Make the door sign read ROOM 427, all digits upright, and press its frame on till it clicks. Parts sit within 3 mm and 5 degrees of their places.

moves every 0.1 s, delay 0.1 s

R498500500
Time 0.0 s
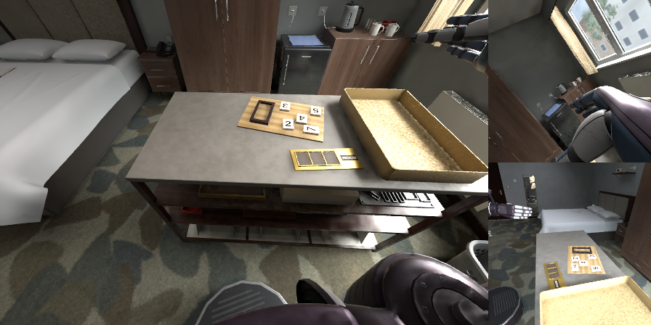C550 R580522340452520585586494550080t513490603i518589604m503590605r489590602l476588586e613543239 E483550

hold
Ri501500500r500491501l500498501
Rm501500500r500464495l502480506
Ri502500500m502500500r502447472l505455497
Rr502459456l506450473
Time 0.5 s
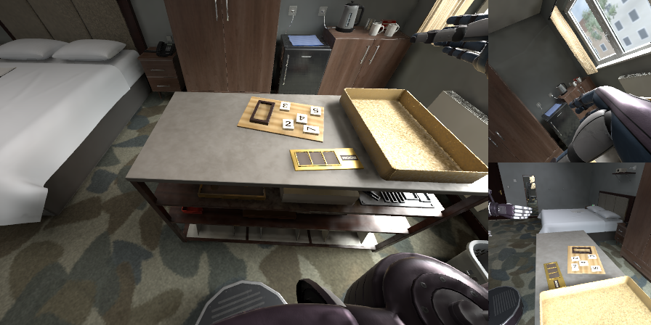C550 R579522340451520585586494550080t513490603i519589604m504590605r489563601l478574591e613543239 E483550

Rr502482464l503470461
Rl502491470
Rl500500487
Rr500501496
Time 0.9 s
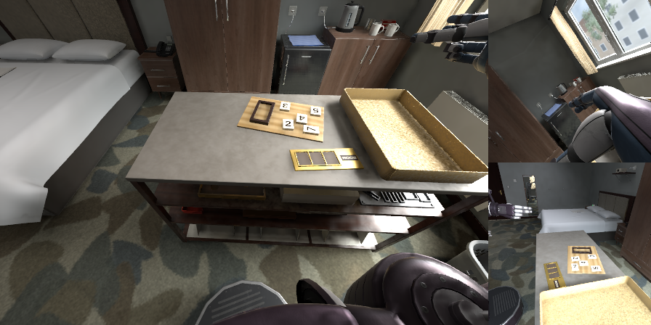C550 R579522340452520585586494550080t513489603i520589604m505590605r492533559l482532553e613543239 E483550

Rr500501497 B502497505
Rr500500498 B508491518
Rr500500499 B516482536
R500502506 B523474552
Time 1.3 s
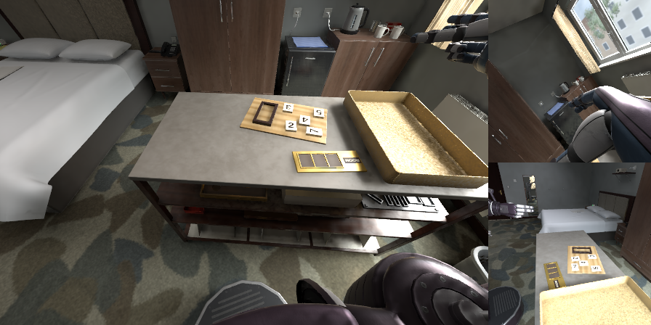C550 R580522340452519585586494550080t513489603i520589604m505590605r492534556l482532551e613543238 E483550

B529468563
B532465569
B532465569
B528468563
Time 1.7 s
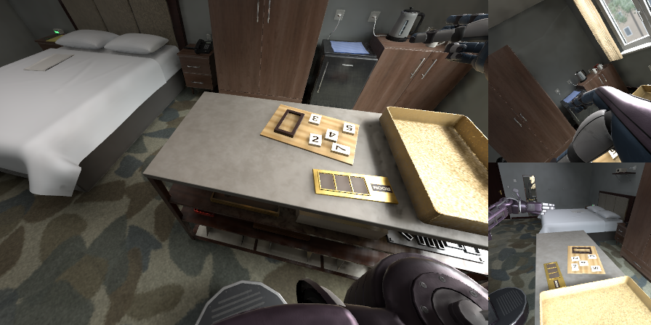C550 R580523340451520585586494550080t513489603i520589604m505590605r492534555l482532551e612543234 E483550

B523474551
B516482537
B508491518
hold
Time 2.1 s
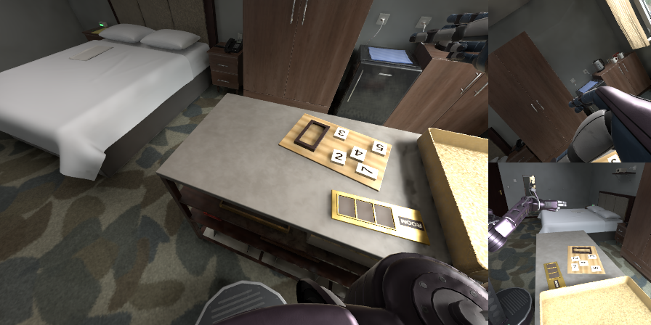C550 R579523339451520585586494550080t513489603i520589604m505590605r492534555l482532551e612543236 E483550

hold
hold
hold
hold
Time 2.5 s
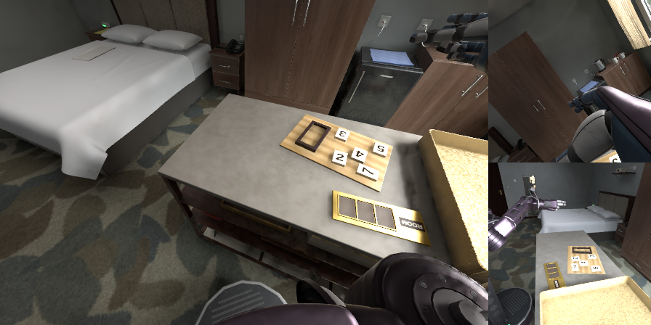C550 R579522340451520585586494550080t513489603i520589604m505590605r492534555l482532551e613543239 E483550

hold
hold
hold
E486499
